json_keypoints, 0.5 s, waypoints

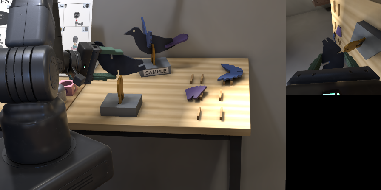R 448 134 149, 91 -32 -28, -18 29 -94, 71. Base. Camera -458 -810 633, 67 62 -41, 66 -75 -6
{"arm": {"points": [338.8, 171.8, 181.9, 455.9, 120.4, 191.4, 439.3, 147.1, 106.2]}, "base": [0.0, 0.0, 0.000]}

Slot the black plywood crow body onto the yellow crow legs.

{"arm": {"points": [339.3, 170.9, 171.8, 455.3, 121.5, 174.9, 441.1, 144.2, 102.4]}, "base": [-0.1, 0.0, 0.000]}
